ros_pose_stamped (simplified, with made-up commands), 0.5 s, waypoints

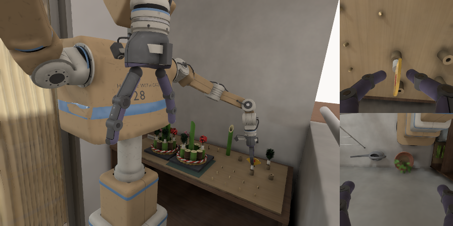R 324 -248 465, 0 0 -100, 0 100 0, 126, tips 0 -74 146, 0 74 147. L 377 556 94, 20 3 -98, -17 98 0, 30, tips 0 24 146, 0 -23 146. Base. Camera 533 -480 560, -56 80 -23, 81 59 5
right_pose: {position: {x: 0.3242, y: -0.2484, z: 0.4647}, orientation: {x: 0.000, y: -1.000, z: 0.000, w: 0.001}}
right_gripper: {position: 0.1261}
right_thumb: {thumb_x: 0.0000, thumb_y: -0.0744, thumb_z: 0.1461}
right_index: {index_x: 0.0000, index_y: 0.0736, index_z: 0.1467}
left_pose: {position: {x: 0.3774, y: 0.5563, z: 0.0940}, orientation: {x: -0.087, y: 0.991, z: 0.007, w: 0.102}}
left_gripper: {position: 0.0303}
left_thumb: {thumb_x: 0.0000, thumb_y: 0.0235, thumb_z: 0.1457}
left_index: {index_x: 0.0000, index_y: -0.0233, index_z: 0.1462}
base: {forward: 0.0000, left: 0.0000, turn_left: 0.000}

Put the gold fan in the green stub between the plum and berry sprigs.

right_pose: {position: {x: 0.3236, y: -0.2490, z: 0.4645}, orientation: {x: 0.000, y: -1.000, z: -0.001, w: 0.001}}
left_pose: {position: {x: 0.3830, y: 0.5577, z: 0.0674}, orientation: {x: -0.087, y: 0.991, z: 0.009, w: 0.105}}
left_gripper: {position: 0.0155}
left_thumb: {thumb_x: 0.0000, thumb_y: 0.0155, thumb_z: 0.1457}
left_index: {index_x: 0.0000, index_y: -0.0158, index_z: 0.1461}
base: {forward: 0.0004, left: 0.0002, turn_left: 0.000}
